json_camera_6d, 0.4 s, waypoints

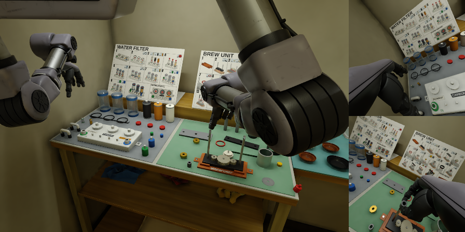R 137 29 792, -25 83 50, 29 -43 86, 1, tips 14 36 124, 21 59 125, 5 45 63, -12 43 55, -28 40 51. L -410 -111 917, -1 88 47, -3 47 -88, 96, tips 15 12 123, 26 -105 124, 5 -106 125, -16 -106 122, -40 -102 103. Base. Camera 569, 1 -88 -47
{"right": {"position": [0.137, 0.029, 0.792], "rotation": [-0.925, -0.357, 0.130, 0.286, -0.430, 0.856], "gripper": 0.001, "thumb": [0.014, 0.036, 0.124], "index": [0.021, 0.059, 0.125], "middle": [0.005, 0.045, 0.063], "ring": [-0.012, 0.043, 0.055], "little": [-0.028, 0.040, 0.051]}, "left": {"position": [-0.410, -0.111, 0.917], "rotation": [1.000, 0.018, -0.020, -0.026, 0.467, -0.884], "gripper": 0.096, "thumb": [0.015, 0.012, 0.123], "index": [0.026, -0.105, 0.124], "middle": [0.005, -0.106, 0.125], "ring": [-0.016, -0.106, 0.122], "little": [-0.040, -0.102, 0.103]}, "base": [0.000, 0.000, 0.000]}

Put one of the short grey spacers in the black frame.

{"right": {"position": [0.136, 0.038, 0.796], "rotation": [-0.925, -0.357, 0.134, 0.289, -0.428, 0.856], "gripper": 0.000, "thumb": [0.020, 0.053, 0.118], "index": [0.020, 0.042, 0.118], "middle": [0.005, 0.045, 0.063], "ring": [-0.012, 0.042, 0.056], "little": [-0.028, 0.041, 0.051]}, "left": {"position": [-0.411, -0.111, 0.917], "rotation": [1.000, 0.019, -0.020, -0.026, 0.467, -0.884], "gripper": 0.096, "thumb": [0.015, 0.012, 0.123], "index": [0.026, -0.105, 0.124], "middle": [0.005, -0.106, 0.125], "ring": [-0.016, -0.106, 0.122], "little": [-0.040, -0.102, 0.103]}, "base": [0.000, 0.000, 0.000]}
